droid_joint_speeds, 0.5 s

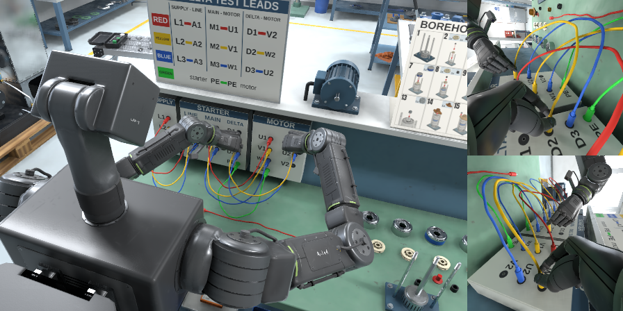R joints 53 37 -37 79 79 -58 -89, 673 -199 210, 72 1 -70, -2 100 0, 0, tips 14 31 104, 14 46 106, 6 37 56, -8 34 50, -18 33 46. L joints 51 12 -42 76 48 -53 -68, 672 -5 165, 72 1 -69, -1 100 0, 0, tips 14 -32 104, 14 -47 105, 6 -37 57, -8 -34 52, -17 -33 47. Torso joints 802. Base. Camera -260 -311 889, 75 25 -61, 33 -94 2

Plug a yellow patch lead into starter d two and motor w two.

[0.03, -0.04, 0.00, -0.09, 0.00, 0.01, -0.05, 1.00, 0.001, 0.008, -0.004, 0.002, -0.007, -0.005, 0.000, -0.001, -0.002, 0.000, 0.002, -0.004, 0.000, 0.002, -0.002, 0.04, -0.03, 0.00, -0.11, 0.05, 0.03, -0.07, 1.00, 0.000, 0.000, 0.000, 0.000, 0.000, 0.000, 0.000, 0.000, -0.006, 0.000, -0.001, -0.005, -0.001, 0.000, -0.002, 0.000, -0.001, 0.000, -0.001]
